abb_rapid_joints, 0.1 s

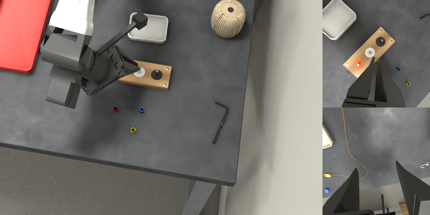R joints 1 23 76 80 90 0, 396 -295 123, 2 0 -100, -1 100 0, 75. L joints 2 26 95 80 113 -45, 336 384 72, -31 40 -86, 78 62 1, 9. Camera 852 508 1066, -40 -4 -91, -24 97 6
T_ROB_R: MoveAbsJ [0.8,23.1,76.0,79.9,89.9,0.5], vmax, fine, tool0;
T_ROB_R: g_MoveTo 75.0;
T_ROB_L: MoveAbsJ [2.1,26.4,94.6,79.5,112.6,-45.1], vmax, fine, tool0;
T_ROB_L: g_MoveTo 8.9;

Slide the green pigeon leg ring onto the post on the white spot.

T_ROB_L: MoveAbsJ [1.0,25.6,97.4,79.0,111.1,-40.6], vmax, fine, tool0;
T_ROB_L: g_MoveTo 5.0;
